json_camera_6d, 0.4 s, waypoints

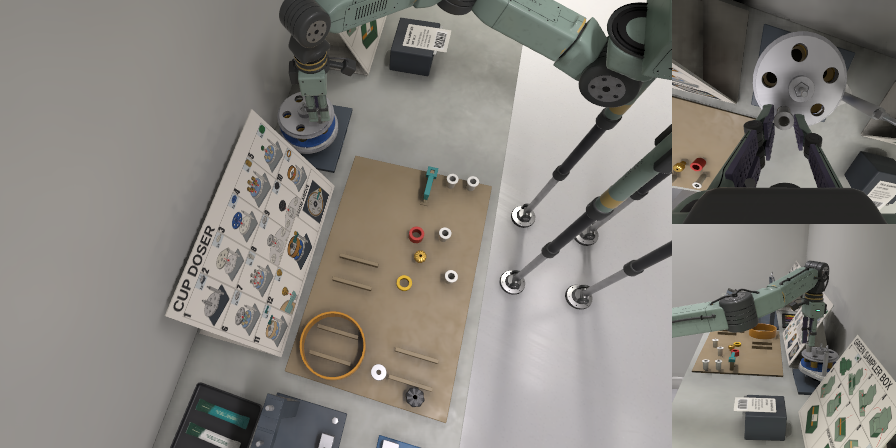R -38 -260 982, 6 38 92, 0 -93 38, 25. Base. Camera 961, -7 -38 -92
{"arm": {"position": [-0.038, -0.260, 0.982], "rotation": [-0.998, 0.026, 0.059, -0.002, -0.926, 0.376], "gripper": 0.025}, "base": [0.000, 0.000, 0.000]}

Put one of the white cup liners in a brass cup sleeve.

{"arm": {"position": [-0.037, -0.256, 0.992], "rotation": [-0.998, 0.026, 0.058, -0.002, -0.926, 0.377], "gripper": 0.017}, "base": [0.000, 0.000, 0.000]}
